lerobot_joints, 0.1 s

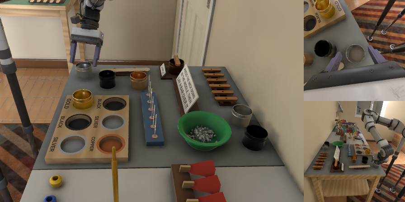R joints 27 103 -115 139 -81 93 31, 453 53 61, -15 -56 -82, -97 25 1, 80. Torso joints 661. Base. Camera 647 -869 529, 6 82 -57, 100 -5 5
{"j1.pos": 27.4, "j2.pos": 102.8, "j3.pos": -115.0, "j4.pos": 139.0, "j5.pos": -80.8, "j6.pos": 93.5, "j7.pos": 31.3, "grip.pos": 73, "t1.pos": 661.3, "forward.pos": 0.0, "left.pos": 0.0, "turn_left.pos": 0.0}

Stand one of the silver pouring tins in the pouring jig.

{"j1.pos": 26.3, "j2.pos": 100.9, "j3.pos": -118.1, "j4.pos": 137.8, "j5.pos": -83.8, "j6.pos": 92.4, "j7.pos": 31.9, "grip.pos": 73, "t1.pos": 661.3, "forward.pos": 0.0, "left.pos": -0.1, "turn_left.pos": 0.0}
